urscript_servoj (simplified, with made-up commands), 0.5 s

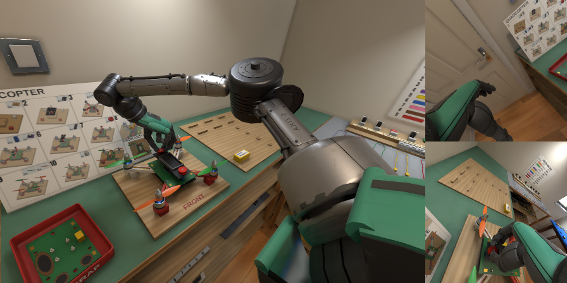R joints 117 34 -118 74 88 -109 142, 559 -306 969, -1 0 -100, -33 -94 0, 10, tips 14 36 123, 24 60 125, 6 63 125, -10 42 56, -22 42 51. L joints 52 75 -14 130 74 -94 42, 432 287 1085, 1 0 -100, -100 1 -1, 96, tips 15 12 123, 21 -106 124, 4 -106 125, -13 -107 122, -28 -104 102. Torso joints 229. Base. Head -46 26. Camera 129 -65 1302, 56 -64 -52, -71 -70 10
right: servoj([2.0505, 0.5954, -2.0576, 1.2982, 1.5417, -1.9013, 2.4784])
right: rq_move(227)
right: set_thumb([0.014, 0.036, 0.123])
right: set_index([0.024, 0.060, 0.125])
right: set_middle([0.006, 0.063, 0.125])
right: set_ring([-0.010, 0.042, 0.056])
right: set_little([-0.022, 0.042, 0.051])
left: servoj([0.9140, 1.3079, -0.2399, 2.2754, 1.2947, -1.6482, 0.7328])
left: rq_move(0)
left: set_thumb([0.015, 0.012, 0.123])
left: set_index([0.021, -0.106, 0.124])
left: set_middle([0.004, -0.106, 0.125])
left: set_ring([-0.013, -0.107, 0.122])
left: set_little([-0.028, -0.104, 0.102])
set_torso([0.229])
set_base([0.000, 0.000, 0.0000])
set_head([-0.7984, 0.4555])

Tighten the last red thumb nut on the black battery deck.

right: servoj([2.0445, 0.5908, -2.0563, 1.2892, 1.5488, -1.9079, 2.4906])
right: rq_move(254)
right: set_thumb([0.017, 0.051, 0.117])
right: set_index([0.022, 0.050, 0.122])
right: set_middle([0.005, 0.053, 0.121])
right: set_ring([-0.010, 0.043, 0.056])
right: set_little([-0.021, 0.041, 0.051])
left: servoj([0.9174, 1.3043, -0.2427, 2.2731, 1.2931, -1.6505, 0.7318])
set_base([0.000, 0.000, -0.0002])
set_head([-0.7958, 0.4548])
